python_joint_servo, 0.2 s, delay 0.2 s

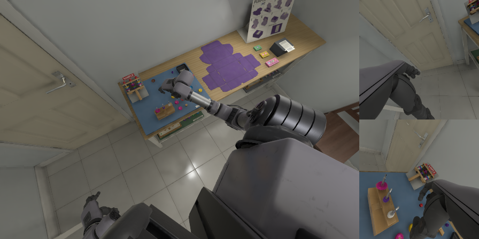R joints -3 22 106 23 -64 0, 467 -370 965, -1 0 -100, 100 10 -1, 24, tips 15 19 108, 23 74 110, 5 43 74, -11 40 66, -27 37 59. L joints -14 6 128 4 -77 4, 390 290 1015, 0 0 -100, -100 0 0, 96, tips 15 12 123, 26 -105 124, 5 -106 125, -16 -106 122, -40 -102 103. Torso joints 626. Base. Camera 187 -45 1710, 16 -27 -95, -86 -51 0
right.servo_j([-0.059, 0.391, 1.844, 0.396, -1.126, 0.006])
right.gripper.move(0.024)
right.move_thumb(0.015, 0.019, 0.108)
right.move_index(0.023, 0.074, 0.110)
right.move_middle(0.005, 0.043, 0.074)
right.move_ring(-0.011, 0.040, 0.066)
right.move_little(-0.027, 0.037, 0.059)
left.servo_j([-0.239, 0.112, 2.235, 0.074, -1.348, 0.071])
left.gripper.move(0.096)
left.move_thumb(0.015, 0.012, 0.123)
left.move_index(0.026, -0.105, 0.124)
left.move_middle(0.005, -0.106, 0.125)
left.move_ring(-0.016, -0.106, 0.122)
left.move_little(-0.040, -0.102, 0.103)
torso.move(0.626)
base.move(0.000, 0.000, 0.000)

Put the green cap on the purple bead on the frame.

right.servo_j([-0.078, 0.503, 1.586, 0.522, -0.861, -0.030])
right.move_thumb(0.015, 0.019, 0.109)
right.move_index(0.024, 0.074, 0.110)
right.move_little(-0.027, 0.038, 0.059)
left.servo_j([-0.238, 0.109, 2.234, 0.071, -1.348, 0.069])
